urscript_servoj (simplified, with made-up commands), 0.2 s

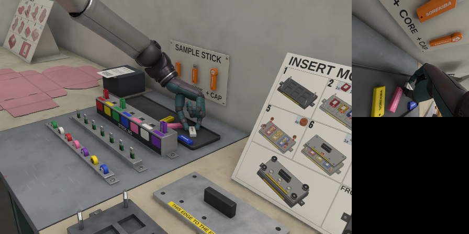R joints -7 79 -6 48 127 -50 -116, 729 -93 19, -27 -42 -87, 84 -54 1, 5, tips 15 33 125, 15 63 126, 6 43 74, -10 40 65, -21 39 59. Torso joints 738. Base. Camera 145 -735 447, 58 70 -42, 78 -63 1
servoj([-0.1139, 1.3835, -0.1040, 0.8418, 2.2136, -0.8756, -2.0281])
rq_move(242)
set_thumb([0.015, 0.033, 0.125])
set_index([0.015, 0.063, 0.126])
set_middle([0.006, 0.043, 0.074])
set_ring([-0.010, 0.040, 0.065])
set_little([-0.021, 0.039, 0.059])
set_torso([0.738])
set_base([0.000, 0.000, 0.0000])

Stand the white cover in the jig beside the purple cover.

servoj([-0.1125, 1.3811, -0.1020, 0.8483, 2.2155, -0.8723, -2.0284])
rq_move(255)
set_thumb([0.015, 0.041, 0.122])
set_index([0.017, 0.053, 0.123])
set_middle([0.006, 0.043, 0.071])
set_ring([-0.010, 0.040, 0.063])
set_little([-0.021, 0.039, 0.057])
